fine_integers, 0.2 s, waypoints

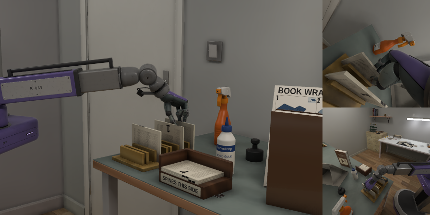R 724 264 115, 30 -17 -94, 49 87 0, 17, tips 15 31 122, 24 63 123, 6 64 122, -8 32 78, -18 32 70. Base. Camera 1195 -1304 487, -32 93 -19, 94 33 1
72396,26351,11499,7115,27090,-1294,1737,1466,3142,12222,2355,6343,12299,601,6416,12248,-840,3153,7813,-1798,3202,7024,0,0,0

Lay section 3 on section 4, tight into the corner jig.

72403,26357,11513,7112,27088,-1298,1421,1466,3442,12222,2355,6143,12299,601,6316,12348,-822,3062,7728,-1746,3249,7088,5,-13,3
